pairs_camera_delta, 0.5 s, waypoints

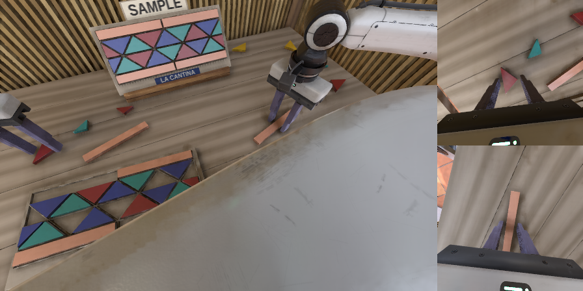R 178 -70 509, 0 52 86, -65 -65 39, 39. L -477 6 463, 0 52 85, 99 -10 6, 58. Base. Camera 1270, 0 -52 -86

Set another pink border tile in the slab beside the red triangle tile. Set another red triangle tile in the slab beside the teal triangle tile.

R: position x=+0 y=+0 z=+0 rotation rx=-0.3 ry=+0.3 rz=+0.8 grip=-39 | L: position x=+0 y=+0 z=+0 grip=-56 | base forward=+0 left=+0 turn_left=+0.0
